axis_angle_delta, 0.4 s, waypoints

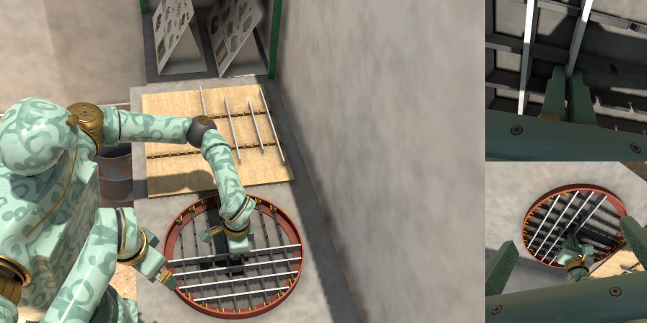R 370 -129 311, 10 26 -96, -89 45 3, 110. L 505 109 27, 0 0 -100, -34 94 0, 5. Base. Camera 612 -595 1176, -9 67 -74, 98 17 3

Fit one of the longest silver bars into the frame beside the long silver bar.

right position: -0.1 -0.1 0.0
left position: 0.0 0.0 -0.4; rotation: 0.46 -0.63 -0.63 0.7; gripper: 0.0
base: 0.0 0.0 0.0
